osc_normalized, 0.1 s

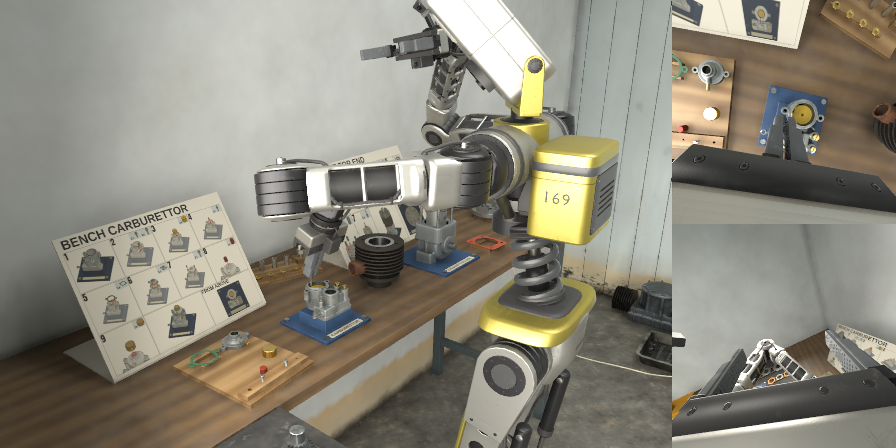R 294 82 1421, 27 96 -7, 95 -27 -15, 110. L 413 192 963, 36 -3 -93, -9 -100 0, 5. Base. Camera -371 1106 1482, 58 -75 -33, -79 -61 -2

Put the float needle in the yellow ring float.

[0.000, 0.000, 0.000, 0.000, 0.000, 0.000, -1.00, 0.019, -0.037, -0.039, 0.002, -0.005, -0.028, 1.00, 0.000, 0.000, 0.000]
